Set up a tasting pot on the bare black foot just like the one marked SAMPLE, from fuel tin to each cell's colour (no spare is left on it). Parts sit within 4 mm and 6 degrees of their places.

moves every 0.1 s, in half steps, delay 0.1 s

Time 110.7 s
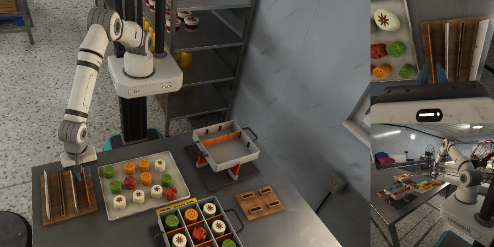C542 R428715407500600500407500463020e444599479

R500510500
R500522500498500500500
R500534500
R500540502
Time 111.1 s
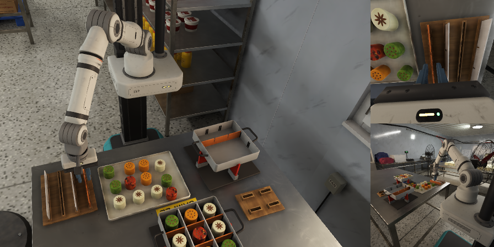C542 R428719407500600500407500463020e444601478

R500538502
R500528500
R500514500
hold
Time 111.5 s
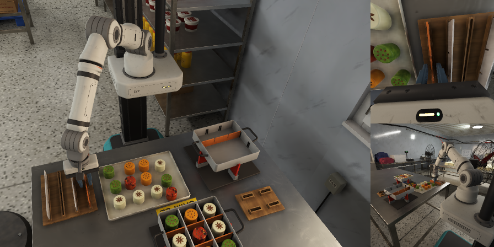C542 R428725407500600500407500463020e443605476

hold
R500500500500500500479
hold
hold
hold
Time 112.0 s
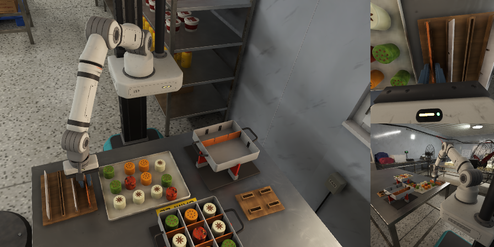C542 R428725407500600500407500463005e443605475

hold
hold
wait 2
R500484500
R502464502500496500500
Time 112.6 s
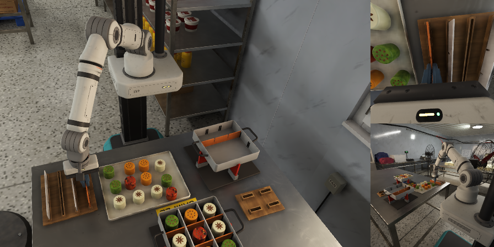C542 R428725407500600500407500463002e443604476

R510434504500486500500
R520414507500476500500
R547404512500470500500
R573408521500464500500
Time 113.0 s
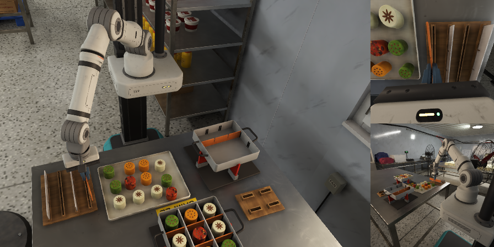C542 R432710408500600499413500451002e447593482

R595424528500462500500
R607440532502462500500
R615458533502462500500
R621470533500462500500
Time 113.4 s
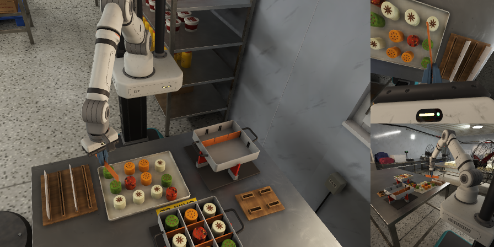C542 R453695413500600500430500429002e459582491

R624478535500464500500
R624484535500464500500
R624490535500462498500
R624496535502462498500
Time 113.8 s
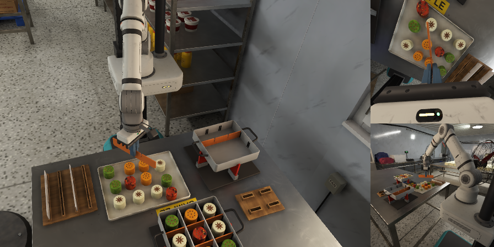C542 R480691420499600499453499412002e472577496

R626498535502462500500
R626498535500462500500
R624498535500462498500
R624498535500462498500
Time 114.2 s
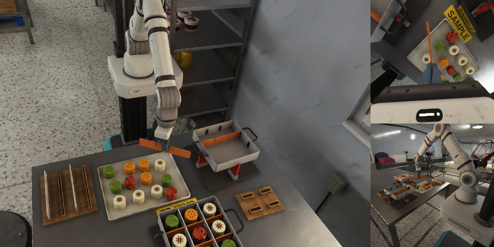C542 R507691427500600500480499402002e484578500

R624500535500462500500
R626500535500462500500
R624498535500464498500
R622498535500464498500
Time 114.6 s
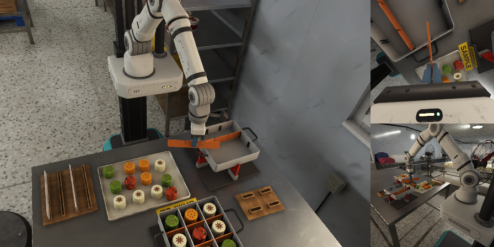C542 R534691434500600500509500400002e497581502

R617500533500464500500
R609502532500466500500
R587506524500474498500
R561508518500480498500
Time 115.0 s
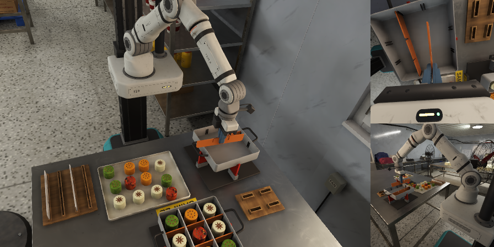C542 R559691441500600500534500406002e509586504

R532510509500488500500
R514510503500494500500
hold
R500500500
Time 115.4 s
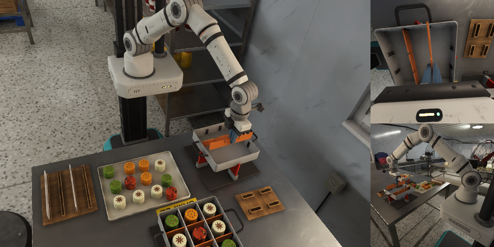C542 R565694443500600500541500409002e512589504

hold
hold
R496506500
R496514500502500500500
R498518500
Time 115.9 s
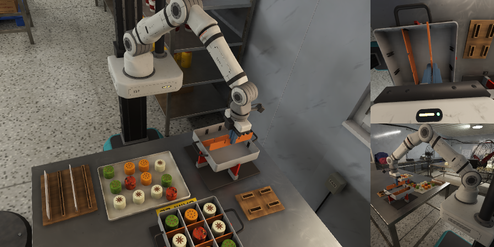C542 R565695443500600500541500409002e512590503

R498518500
R498520500
R500520500
R500524500
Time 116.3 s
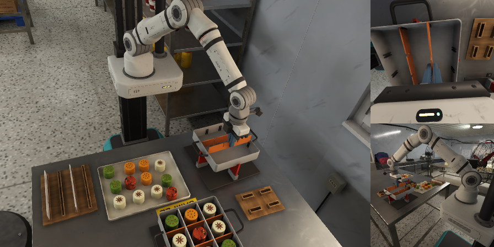C542 R565699443500600501541501409002e513592502

R500530500
R498530500
R500526500
hold
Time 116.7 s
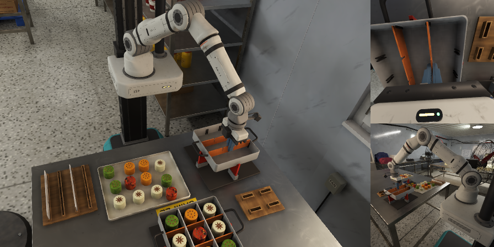C542 R565706442500600501541501409002e515595500

R498502502
hold
hold
R500504500
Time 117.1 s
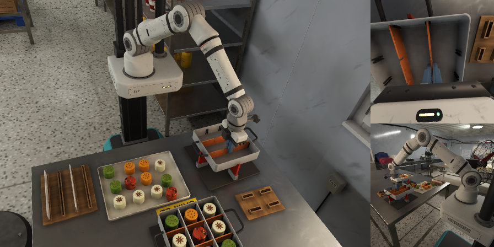C542 R565707442500600500541500409002e515595500

R500506500
hold
hold
R500496500
R498482500
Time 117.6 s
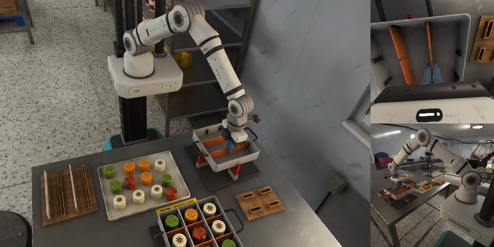C542 R565707442500600501541500409002e515595500

R498466502
R498458502
R498458502
R498462502
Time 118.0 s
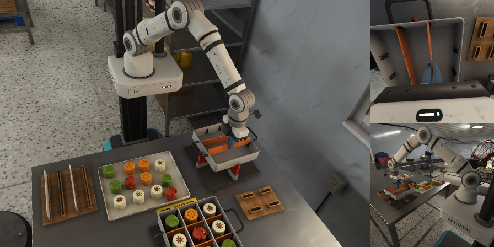C542 R565699443500600501541500409002e513591502

R498472500
R500484500
R500492500
hold
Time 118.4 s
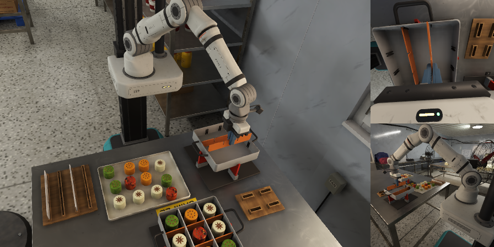C542 R564695443500600501541501409002e512589503

hold
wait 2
R502506500
R504514498500502500500
R504520498
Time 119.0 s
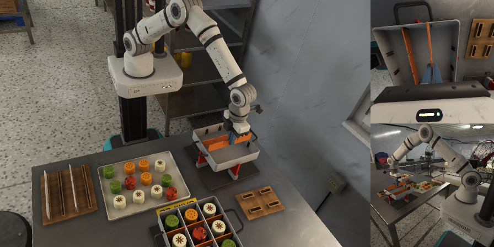C542 R565696443500600501541500409002e513590503

R502522500
R500526502
R500530500
R500532500
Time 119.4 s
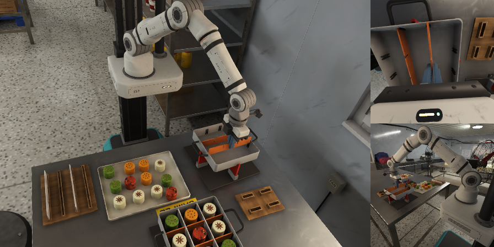C542 R565702443500600501541501409002e514593501

R498528500
R498516500
hold
hold
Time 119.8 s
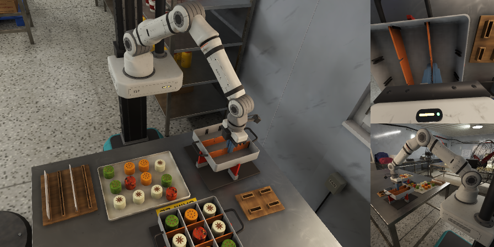C542 R565707442500600500541500409002e515595500

R500502500500500500515
hold
hold
hold
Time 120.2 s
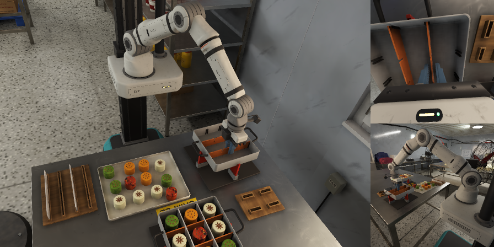C542 R565707442500600500541500409017e515595500

hold
hold
R500484502
R498466500
R492444498500504500500
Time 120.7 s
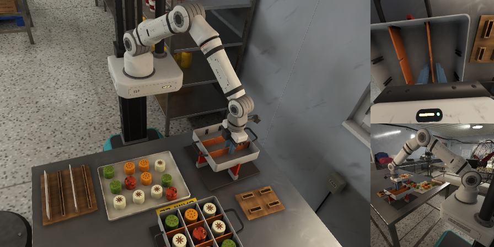C542 R565705443500600501541500409017e514593501

R482430495500510500500
R445434484500520500500
R411448474500526500503
R388468465500530500500
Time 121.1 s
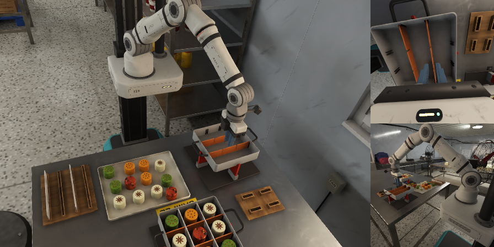C542 R557692440500600500531500405017e506584503

R382484463500530502500
R380496463500530502500
R378498463500530500500
R378500463500532500500
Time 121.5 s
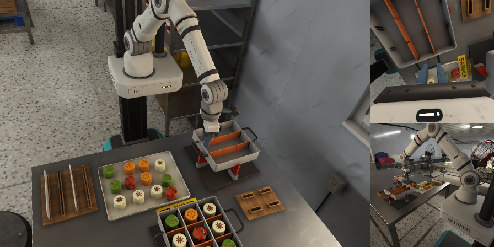C542 R531689433500600500508500400020e492579501

R380498463500530502500
R380500465500530502500
R378500465500530500500
R378500463500530500500
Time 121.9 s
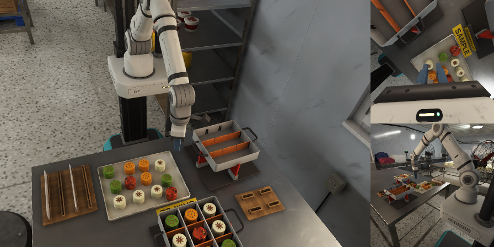C542 R505689425500600500485500401020e480577498

R378498463500530502500
R380500463500530502500
R380500463500530502500
R378500463500532502500
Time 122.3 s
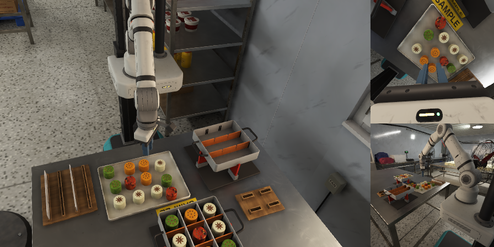C542 R478688418500600501463501407020e468579494

R380502465500532500500
R380504465500530500500
R380506463500530502500
R380508463498530502500
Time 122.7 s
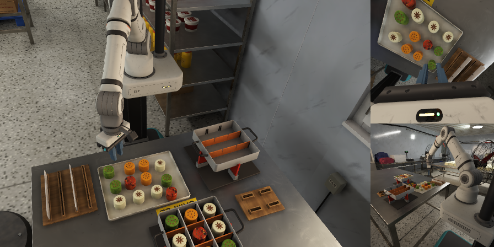C542 R452689410501600501442501418020e455584489

R380512465498530500500
R380518465500530500500
R382524463500530502500
R384534465500530502500
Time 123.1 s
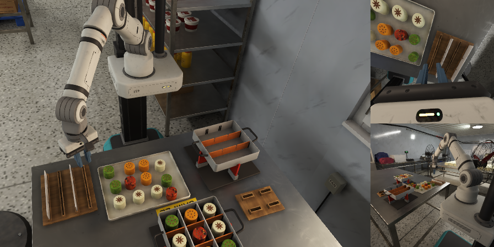C542 R426692403501600501425501433020e442594483

R389542467500530500500
R399556470498530500500
R415566475498528502500
R445566482500522502500
